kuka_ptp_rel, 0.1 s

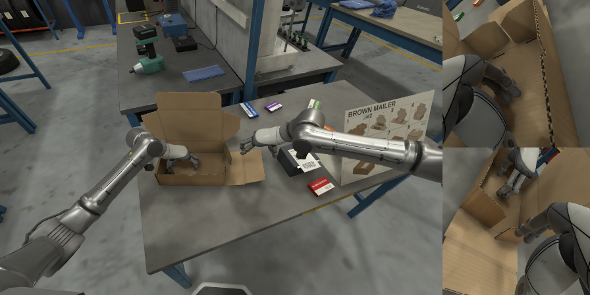R joints 54 54 -72 109 71 -37 -19, 614 -113 108, 19 4 -98, 16 99 7, 104, tips 9 -10 133, 26 112 135, 7 113 135, -11 44 71. L joints 20 31 -25 102 58 -72 -33, 584 188 18, 1 -1 -100, -40 92 -1, 75, tips 11 -5 134, 26 -96 135, 7 -96 135, -11 -44 71. Torso joints 801. Base. Head 3 49. Camera 130 3 697, 65 4 -76, 6 -100 0

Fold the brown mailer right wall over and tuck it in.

R: PTP_REL {A1 -1.07, A2 -1.70, A3 0.04, A4 -1.20, A5 -3.06, A6 0.32, A7 1.32}
L: GRIP(71.2)
